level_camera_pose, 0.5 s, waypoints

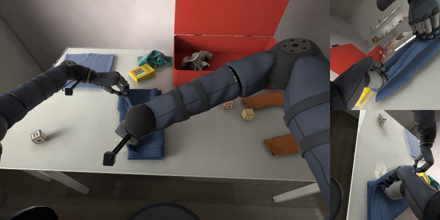R -104 501 243, 20 98 -1, -79 17 58, 0, tips 13 46 121, 16 60 125, 3 59 125, -13 57 123, -27 57 109. L -175 497 468, 49 87 -1, -87 49 1, 0, tips 17 -47 122, 22 -59 127, 4 -53 123, -12 -50 122, -28 -52 109. Base. Head 6 52. Camera 531, 0 79 61, 100 0 0
R474625311520598499421517558000t500500500i500500500m500500500r500500500l500500500 L456624367549587499413549501000t500500500i500500500m500500500r500500500l500500500 B500500500 E500500

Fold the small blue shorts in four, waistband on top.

R475625310521598499421518558000t507531481i503478491m502490496r501492497l500499500 L458624367549587499413549501000t503469480i497527487m501508496r500499500 E500499
